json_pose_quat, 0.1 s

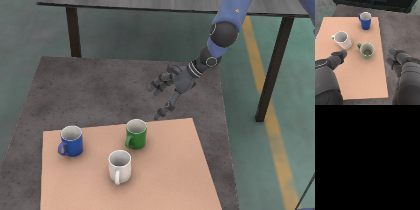R 617 -665 230, 53 -41 -75, -62 -78 -2, 115, tips 0 -69 177, 15 68 178, -15 68 178. Camera 1441 129 1271, -53 -51 -68, -72 69 4
{"arm": {"position": [0.617, -0.665, 0.230], "rotation": [0.110, 0.881, -0.312, 0.339], "gripper": 0.115, "thumb": [0.000, -0.069, 0.177], "index": [0.015, 0.068, 0.178], "middle": [-0.015, 0.068, 0.178]}}

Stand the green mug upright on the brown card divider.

{"done": true}
